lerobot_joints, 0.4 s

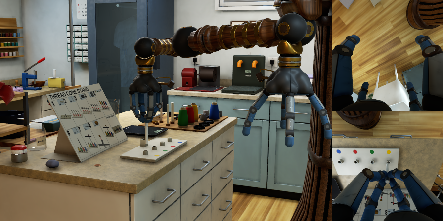R joints -9 80 -84 66 79 -92 42, 662 261 1026, -1 -1 -100, 84 54 -1, 7, tips 0 -14 178, 13 0 178, 0 13 178, -13 0 178. L joints 27 84 86 119 -87 -96 -56, 149 748 1098, 0 0 -100, 0 -100 0, 195, tips 0 110 179, 110 0 179, 0 -110 179, -110 0 179. Torso joints 404. Base. Camera 248 2052 1376, 18 -97 -17, -98 -18 0
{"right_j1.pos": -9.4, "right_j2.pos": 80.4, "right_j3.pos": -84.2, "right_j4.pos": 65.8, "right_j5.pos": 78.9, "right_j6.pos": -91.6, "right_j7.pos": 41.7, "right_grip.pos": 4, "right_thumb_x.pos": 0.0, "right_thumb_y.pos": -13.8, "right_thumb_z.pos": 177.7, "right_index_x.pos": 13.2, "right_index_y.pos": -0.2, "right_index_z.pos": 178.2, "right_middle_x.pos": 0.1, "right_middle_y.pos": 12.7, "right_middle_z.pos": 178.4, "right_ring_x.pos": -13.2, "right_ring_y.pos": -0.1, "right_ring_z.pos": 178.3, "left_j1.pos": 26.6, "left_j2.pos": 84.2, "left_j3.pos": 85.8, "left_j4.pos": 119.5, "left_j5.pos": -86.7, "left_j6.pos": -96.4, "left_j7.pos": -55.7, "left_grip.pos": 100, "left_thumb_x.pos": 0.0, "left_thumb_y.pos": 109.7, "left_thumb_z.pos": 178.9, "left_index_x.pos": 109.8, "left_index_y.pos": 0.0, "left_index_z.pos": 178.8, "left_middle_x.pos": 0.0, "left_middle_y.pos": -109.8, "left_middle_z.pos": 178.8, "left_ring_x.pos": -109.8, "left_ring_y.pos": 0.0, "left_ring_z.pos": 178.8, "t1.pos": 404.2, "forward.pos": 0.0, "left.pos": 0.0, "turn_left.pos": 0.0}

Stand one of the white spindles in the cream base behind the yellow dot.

{"right_j1.pos": -9.5, "right_j2.pos": 79.5, "right_j3.pos": -84.4, "right_j4.pos": 65.6, "right_j5.pos": 77.9, "right_j6.pos": -90.6, "right_j7.pos": 41.7, "right_grip.pos": 0, "right_thumb_x.pos": 0.0, "right_thumb_y.pos": -7.2, "right_thumb_z.pos": 173.8, "right_index_x.pos": 2.2, "right_index_y.pos": 0.5, "right_index_z.pos": 172.2, "right_middle_x.pos": 0.1, "right_middle_y.pos": 2.3, "right_middle_z.pos": 172.4, "right_ring_x.pos": -1.6, "right_ring_y.pos": 0.0, "right_ring_z.pos": 171.5, "left_j1.pos": 26.6, "left_j2.pos": 84.2, "left_j3.pos": 86.0, "left_j4.pos": 119.4, "left_j5.pos": -86.6, "left_j6.pos": -96.4, "left_j7.pos": -55.6, "left_grip.pos": 100, "left_thumb_x.pos": 0.0, "left_thumb_y.pos": 109.7, "left_thumb_z.pos": 178.9, "left_index_x.pos": 109.8, "left_index_y.pos": 0.0, "left_index_z.pos": 178.8, "left_middle_x.pos": 0.0, "left_middle_y.pos": -109.8, "left_middle_z.pos": 178.8, "left_ring_x.pos": -109.8, "left_ring_y.pos": 0.0, "left_ring_z.pos": 178.8, "t1.pos": 405.5, "forward.pos": 0.0, "left.pos": -0.1, "turn_left.pos": 0.0}
